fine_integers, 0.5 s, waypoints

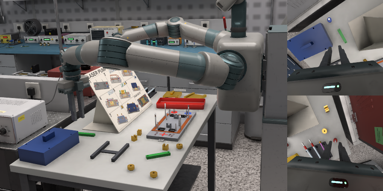R 759 -331 81, 0 0 -100, 85 -52 0, 28. L 675 314 114, -1 -1 -100, -37 -93 1, 28. Base. Camera -103 1553 633, 34 -89 -29, -94 -34 -5
75865,-33093,8118,27423,15323,-48,2792,67496,31359,11413,30748,-5948,-119,2846,0,0,0

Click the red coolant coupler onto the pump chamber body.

75922,-33237,7444,27441,15331,-42,2792,79713,27744,8061,31084,-4414,-7,2846,6,-6,0
